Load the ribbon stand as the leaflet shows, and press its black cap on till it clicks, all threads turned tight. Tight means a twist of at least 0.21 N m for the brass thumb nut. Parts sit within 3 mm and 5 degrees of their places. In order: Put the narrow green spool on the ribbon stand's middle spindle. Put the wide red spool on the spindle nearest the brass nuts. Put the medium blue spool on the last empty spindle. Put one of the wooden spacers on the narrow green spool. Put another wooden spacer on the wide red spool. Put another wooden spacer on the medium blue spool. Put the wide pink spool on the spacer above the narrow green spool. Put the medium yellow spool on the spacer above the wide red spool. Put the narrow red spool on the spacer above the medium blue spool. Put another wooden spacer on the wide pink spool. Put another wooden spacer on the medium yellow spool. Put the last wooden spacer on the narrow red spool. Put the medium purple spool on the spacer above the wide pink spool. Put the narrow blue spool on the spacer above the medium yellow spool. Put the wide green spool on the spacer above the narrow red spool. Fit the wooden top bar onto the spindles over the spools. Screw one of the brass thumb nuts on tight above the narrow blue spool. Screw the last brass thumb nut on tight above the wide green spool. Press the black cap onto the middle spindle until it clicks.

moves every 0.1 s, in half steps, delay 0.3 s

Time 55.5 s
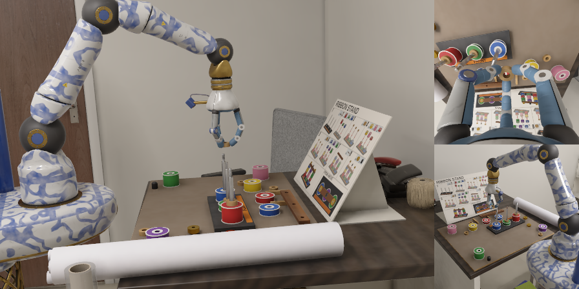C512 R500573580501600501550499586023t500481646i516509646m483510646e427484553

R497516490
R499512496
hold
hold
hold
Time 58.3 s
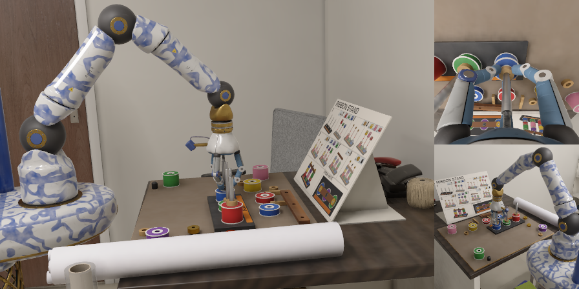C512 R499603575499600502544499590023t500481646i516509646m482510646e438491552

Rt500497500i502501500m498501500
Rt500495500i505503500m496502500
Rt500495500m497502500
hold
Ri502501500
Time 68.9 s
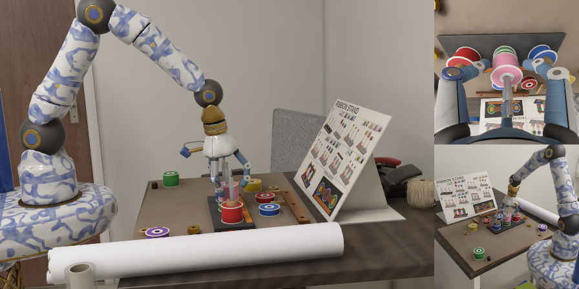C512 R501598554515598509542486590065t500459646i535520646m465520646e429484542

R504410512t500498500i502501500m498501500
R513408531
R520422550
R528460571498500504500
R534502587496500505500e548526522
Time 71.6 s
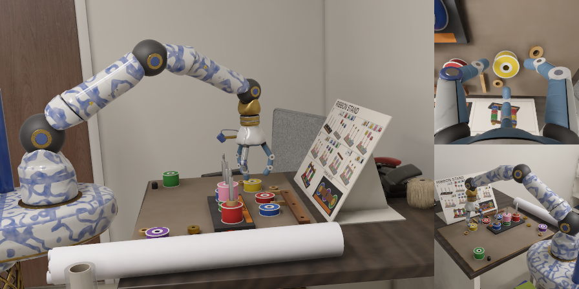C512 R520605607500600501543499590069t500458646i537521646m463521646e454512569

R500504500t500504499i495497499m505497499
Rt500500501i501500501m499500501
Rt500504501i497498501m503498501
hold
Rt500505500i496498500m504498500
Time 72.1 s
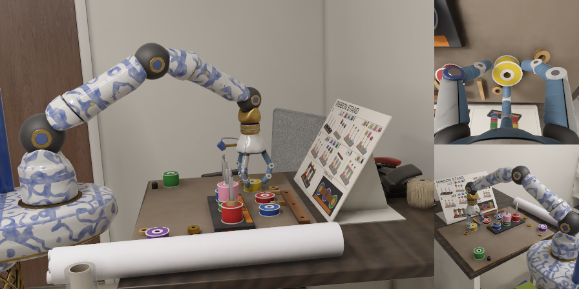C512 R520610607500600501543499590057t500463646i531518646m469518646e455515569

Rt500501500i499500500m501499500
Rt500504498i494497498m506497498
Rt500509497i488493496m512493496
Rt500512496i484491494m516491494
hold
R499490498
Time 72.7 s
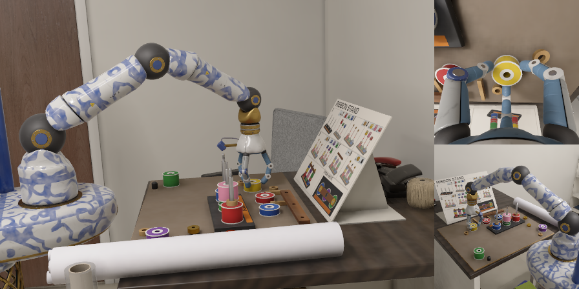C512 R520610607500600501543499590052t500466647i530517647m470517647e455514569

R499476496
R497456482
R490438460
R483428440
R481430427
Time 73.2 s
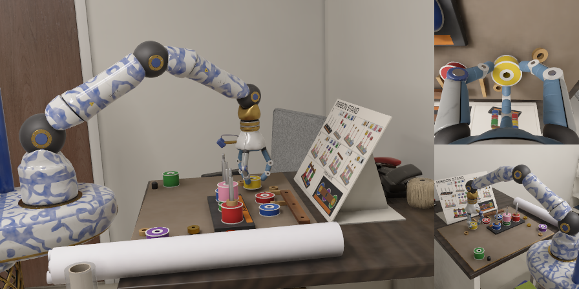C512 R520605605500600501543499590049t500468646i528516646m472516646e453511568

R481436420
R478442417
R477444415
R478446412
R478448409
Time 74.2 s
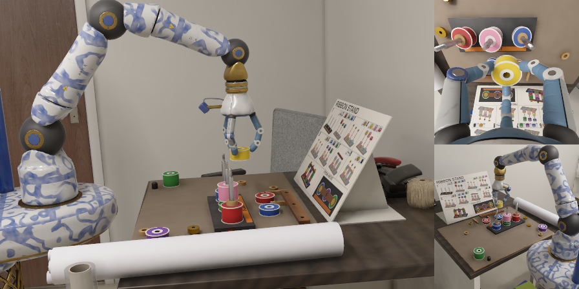C512 R509572560501600501543498590049t500468646i528516646m472516646e431486545

R479486414
R483510430
R490524456
R495526479
R498518494
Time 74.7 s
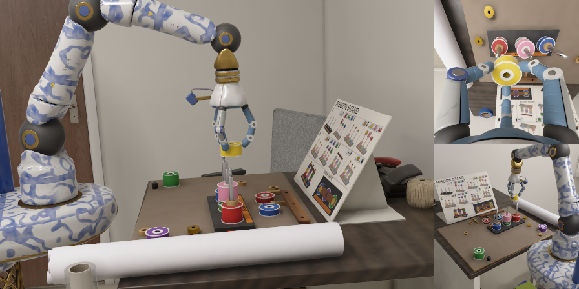C512 R503567535501600501543498590049t500468646i528516646m472516646e424483538

hold
hold
hold
hold
hold
R500508500
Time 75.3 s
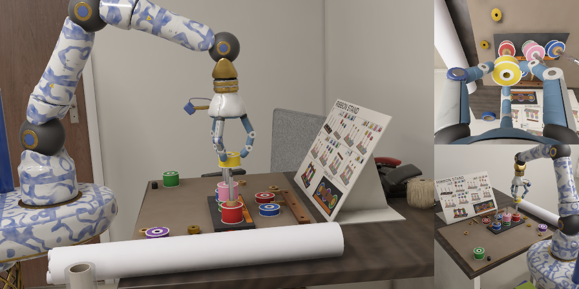C512 R503571533500600501543499590049t500468646i528516646m472516646e425483537

R500518500
R501530502
R500536500
R500530500
R500520500
R500510500
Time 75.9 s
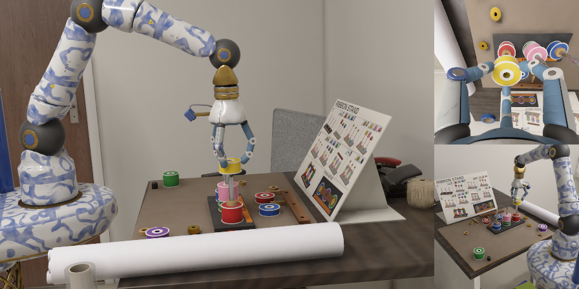C512 R503576533500600501543499590049t500468646i528516646m472516646e426484537

hold
hold
hold
R500514500
R500530500
R500546500
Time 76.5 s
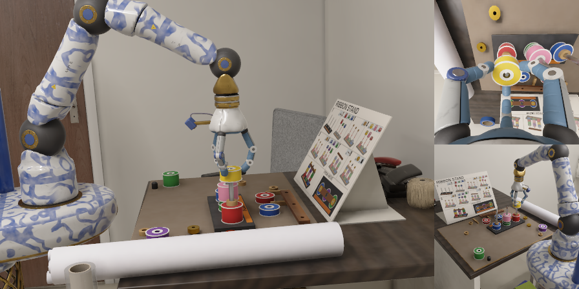C512 R503580533500600501543499590049t500468646i528516646m472516646e428485537

R498554501
R498542501
R500526500t500508498i489494497m511494497
R500512500t500503499i496498499m504498499
Rt500499500i501500500m499500500
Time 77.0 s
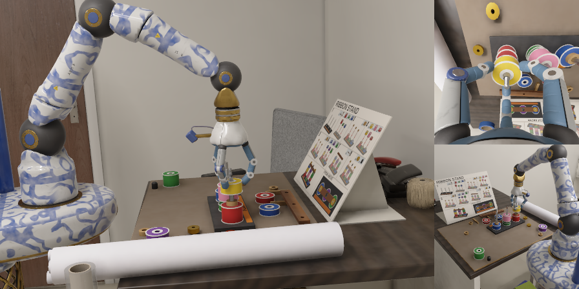C512 R503590533500600501543499590049t500468646i528516646m472516646e431487536

Rt500499500i501501500m499501500
Rt500498500i501501500m499501500
Rt500498500i502501500m498501500
Rt500494500i505503500m495503500
hold
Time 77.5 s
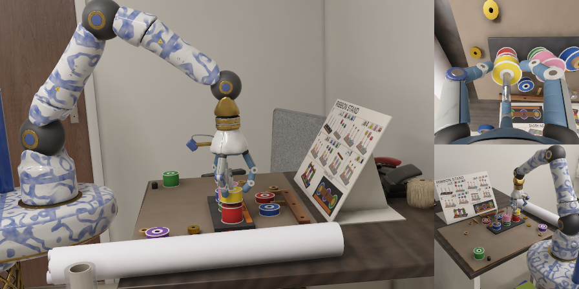C512 R503593533500600501543499590053t500466646i530517646m470517646e433488536

hold
hold
R500498500t500499500i501501500
R500484500
R501464502
R503434508
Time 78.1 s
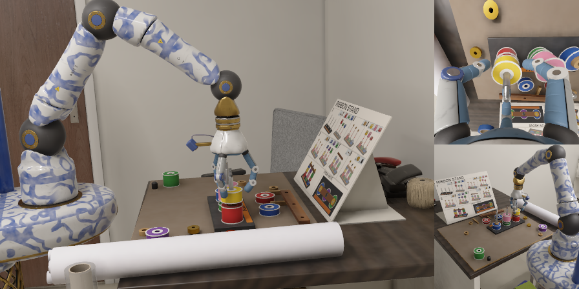C512 R503593533500600501543499590064t500460646i535520646m465520646e433488536

R510414517i499500500m501500500
R522424536500502500500i499500500m500501500
R530450555500506500500i500500501
R535484564500516500500i501500500
R537512567500526500500i501500500
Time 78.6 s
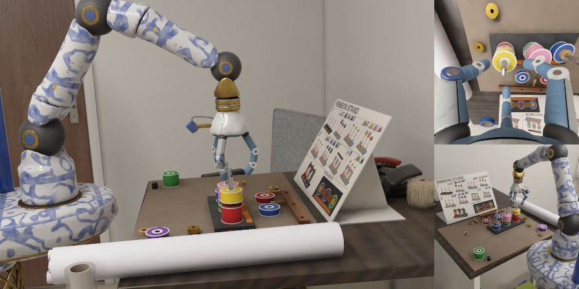C512 R504580535501600501543499590065t500459646i535520646m465520646e428485537

R539530566502532499500
R535540564502534499500
R532544561500534497500
R534548560500534497500i499500500
R533548558502534496500
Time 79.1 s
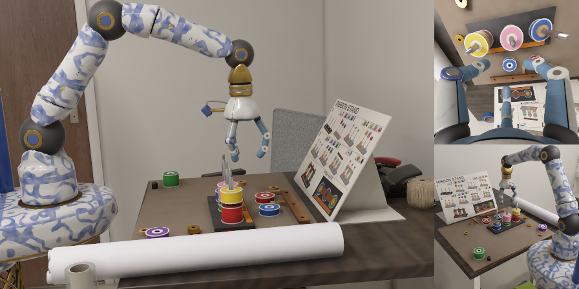C512 R513577552501600501559499581066t500459646i536520647m465521646e435489544

R531550556502536496500
R528552554503536498500
R526554545502532499500
R520552535500524497500
R513546525500518497500
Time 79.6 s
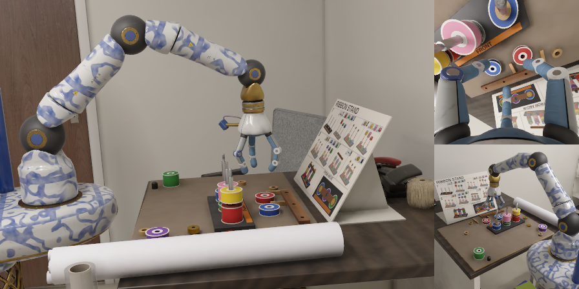C512 R523592570502600501585497553065t500459646i535520647m465521646e448501555

R505534514m500499500
R502524506502502499500
R500512500
hold
hold
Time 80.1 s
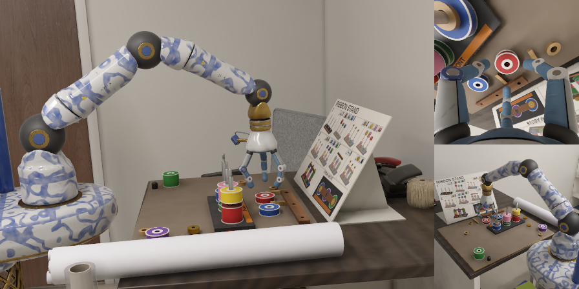C512 R527603578503600501593497538065t500459646i535520647m465521646e452507559

hold
R500500500
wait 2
R501508502
R501516502
R501524502
R500530500t500502500i498499500m502499500
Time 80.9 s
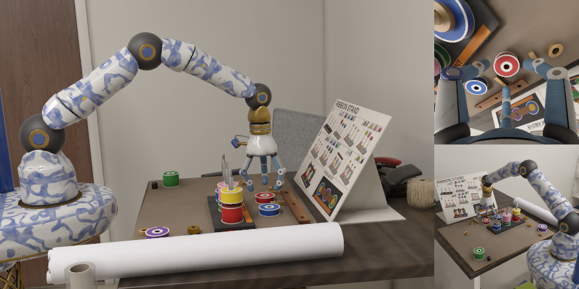C512 R527605578504600502593496538065t500459646i535520647m465520646e453508559

R499526498i497498499m503499499
R500518500t500506499i492495498m508496498
R500508500t500500501i499499500m501500500
Rt500504499i494496499m506497499
Rt500501501i500500501m500500501
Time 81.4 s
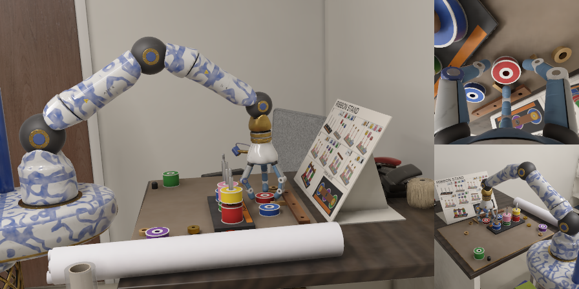C512 R527612578504600502593496538061t500461646i533519646m467519646e455511560

Rt500504500i497498501m502498501
Rt500501500i499499500m501499500
Rt500505498i492496497m507496498
Rt500510497i487492495m513493496
Rt500512497i486492495m514492495
R499498498t500511497
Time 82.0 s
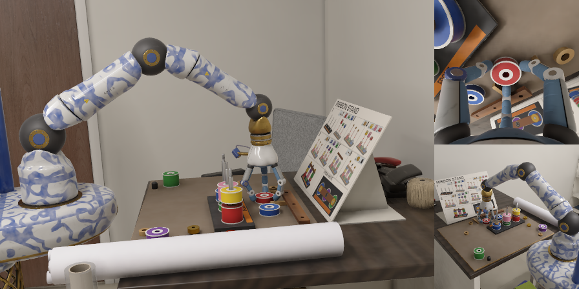C512 R527613578504600502593496538053t500464646i529517647m470517646e455511560

R499484498
R498466501
R493440500
R487418499500498500500
R480418497500490500500
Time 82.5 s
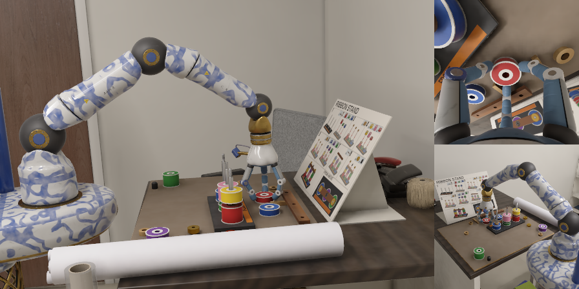C512 R527610578504600502593496538050t500465646i528516646m472517646e454509560

R476428498498482501500
R469436498498476501500
R462440496500470500500
R456442495501466502500
R452446496500466503500
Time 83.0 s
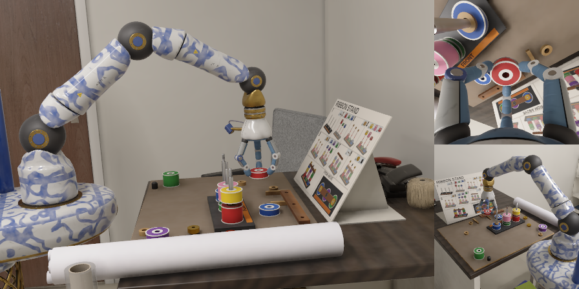C512 R523592577504600502589496545050t500465646i528516646m472517646e447500558

R450448497498466501500
R449450495500468500500
R452458496501468502500
R456472495500468503500
R463492497498476501500
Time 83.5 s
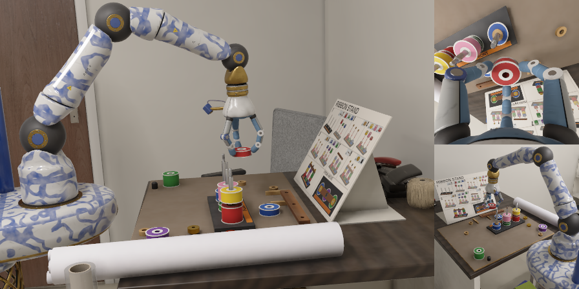C512 R511576576504600502571496570050t500465646i528516646m472517646e434488554

R473510497498486501500
R486518498501492502500
R494520499501498502500
hold
hold
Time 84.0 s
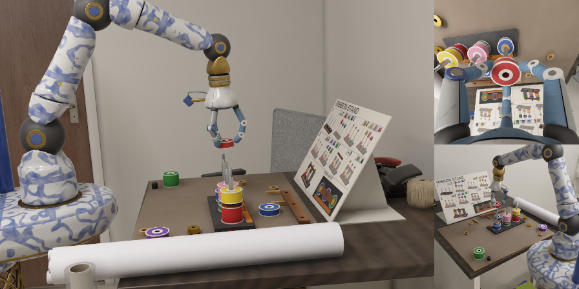C512 R499572575503600503551496586050t500465646i528516646m472517646e424482551

R500500500
hold
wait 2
R500508503499500498500m512491496
R500518503
R501528502499500498500
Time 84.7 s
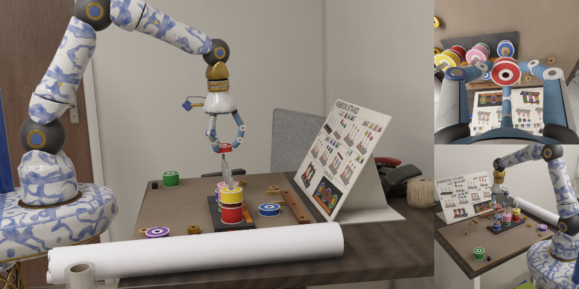C512 R499574575502600503551496586050t500465646i528516646m472517646e424482551

R500536500
R500532500
R500520500
R500510500
hold
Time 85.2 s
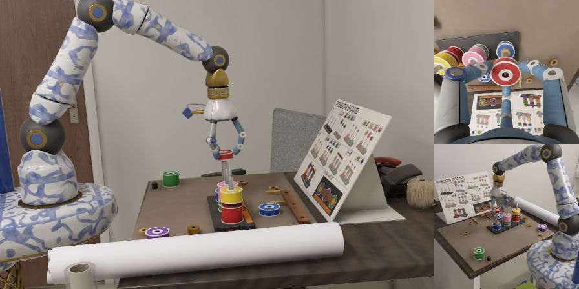C512 R499580576503600503551496586050t500465646i527516646m471516646e426483552

hold
hold
R500510500
R500522500
R500542500
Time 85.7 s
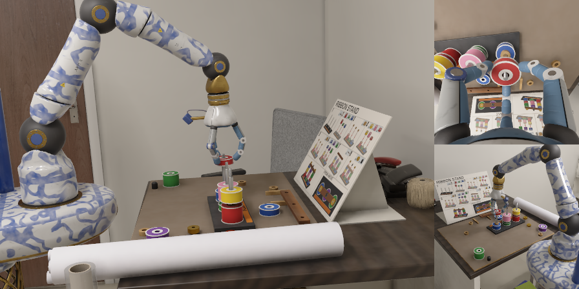C512 R499583576503600503551496586050t500465646i527516646m471516646e427484552

R500556500
R500554500
R499542498
R497530500
R500518500t500508498i490494497m510494497
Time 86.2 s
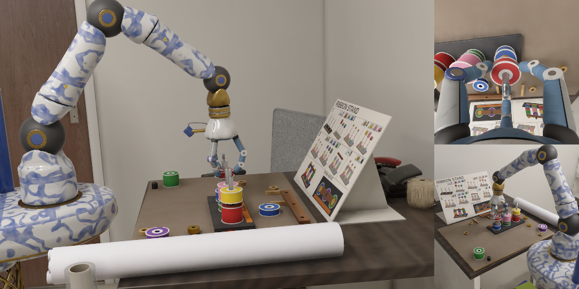C512 R499593576503600503551496586050t500465646i527516646m471516646e431486553

R500508500t500503499i497498499m503498499
R500502500t500499500i501500500m499500500
Rt500499500i501501500m499501500
Rt500498500i501501500m499501500
Rt500498500i502501500m498501500
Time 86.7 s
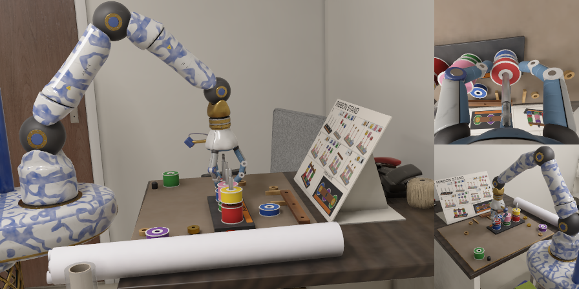C512 R499600576503600502551496586052t500465646i528516646m471517646e434488553

Rt500496500i503502500m496502500
Rt500497500i504502500
Ri504502500m497502500
Ri504502500
R500496500
R500484500i502501501
R500466500t500499501m499501501
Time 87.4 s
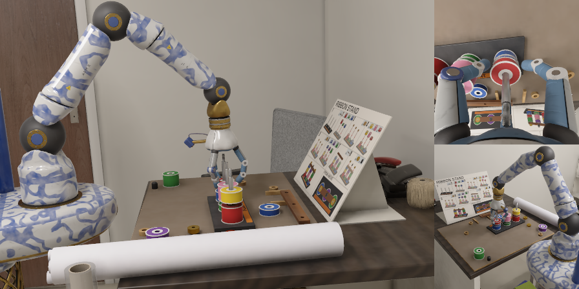C512 R499600576503600503551496586063t500460646i534519646m466520646e434488553

R502436503
R508412507
R518406511
R533414521t500503500i497498500m503498500
R550452535498506501500t500509500i492496500m508495500
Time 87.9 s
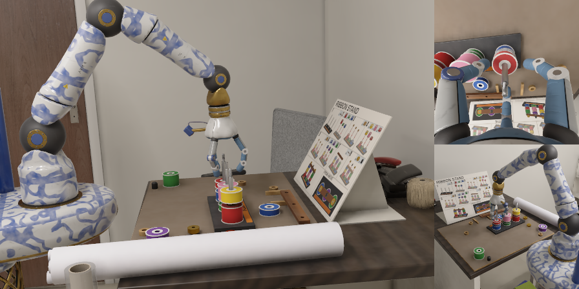C512 R500589576504600503551496586067t500459647i536521647m464521647e431486553

R563496545500514503500t500504500i498499500m502499500
R570534548501520502500t500506498i493496498m507496498
R569558546500526500500t500503500i498499500m502499500
R566568546500528500500t500505500i496497500m504497500
R566572546500530500500i497498501m503498501
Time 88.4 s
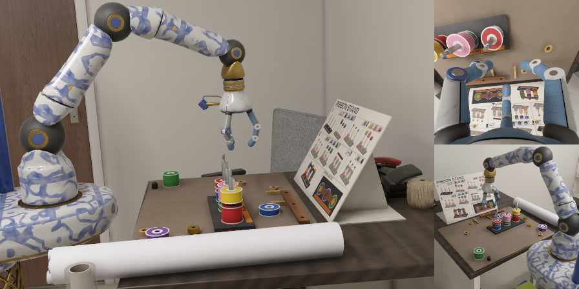C512 R512576585502600502557497582056t500465647i531518647m469518647e434489556

R563576545500530500500t500501500i498499500m502499500
R558576542500528500500t500506498i491495497m509495497
R548570534500522500500t500502499i497499499m503499499
R537560523500514500500t500506499i493496498m507496498
R521544515t500498501i503502501m497502501
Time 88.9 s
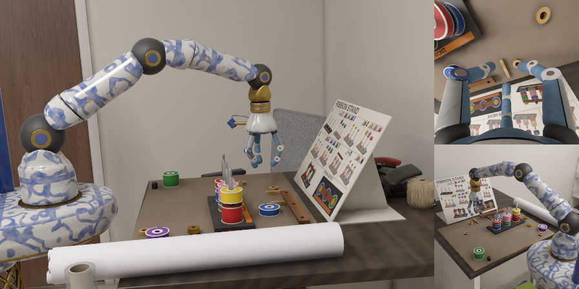C512 R529595598500600501577499564045t500469647i527515647m473515647e453511567

R510528507t500498501
R504512502
Ri502501501m498501501
hold
hold
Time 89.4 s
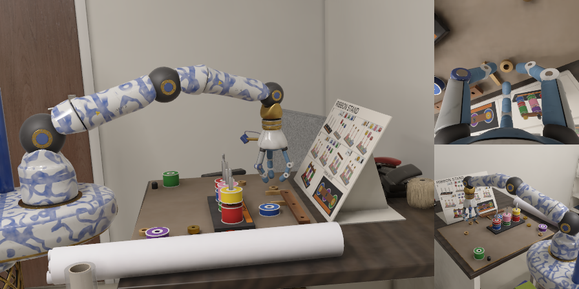C512 R536607602500600501582500557041t500471646i525514646m475514646e461531573

R500516500500502500500
R499532498t500502500i498499500m502499500
R500534500t500504500i496497500m504497500
R500526500t500504500m504497500
R500516500t500502500i497498499m503498499
